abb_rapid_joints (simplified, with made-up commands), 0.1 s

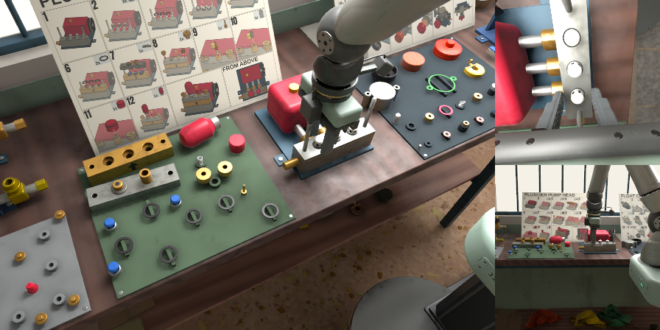R joints 32 27 -32 124 25 35 -82, 249 -355 62, 0 0 -100, 0 100 0, 39. Torso joints 531. Camera 587 5 621, -28 -53 -80, -89 45 1
MoveAbsJ [32.3,27.1,-31.8,123.8,24.7,35.3,-81.7], v10, fine, tool0;
g_MoveTo 39.2;
Set_torso [530.7];

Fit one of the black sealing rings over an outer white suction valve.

MoveAbsJ [32.1,26.8,-32.1,123.8,24.3,35.7,-81.4], v20, fine, tool0;
